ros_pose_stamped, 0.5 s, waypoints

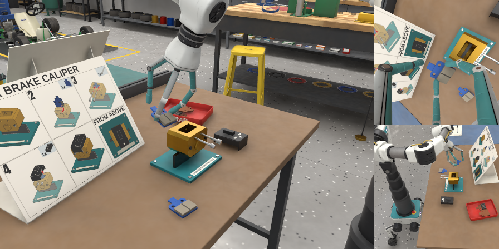R 545 -8 183, 40 2 -92, -91 10 -39, 56, tips 0 -41 199, 27 14 200, -28 15 200. Base. Camera 74 613 527, 48 -76 -44, -84 -54 2
pose: {position: {x: 0.5453, y: -0.0084, z: 0.1828}, orientation: {x: -0.659, y: 0.724, z: -0.131, w: 0.155}}
gripper: {position: 0.0564}
thumb: {thumb_x: 0.0000, thumb_y: -0.0412, thumb_z: 0.1993}
index: {index_x: 0.0272, index_y: 0.0142, index_z: 0.2002}
middle: {middle_x: -0.0280, middle_y: 0.0153, middle_z: 0.1996}
base: {forward: 0.0000, left: 0.0000, turn_left: 0.000}

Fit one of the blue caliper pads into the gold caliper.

pose: {position: {x: 0.5404, y: -0.0856, z: 0.1592}, orientation: {x: -0.670, y: 0.664, z: -0.185, w: 0.275}}
gripper: {position: 0.0414}
thumb: {thumb_x: 0.0000, thumb_y: -0.0405, thumb_z: 0.1993}
index: {index_x: 0.0050, index_y: 0.0118, index_z: 0.1946}
middle: {middle_x: -0.0058, middle_y: 0.0124, middle_z: 0.1940}
base: {forward: -0.0001, left: -0.0001, turn_left: 0.000}
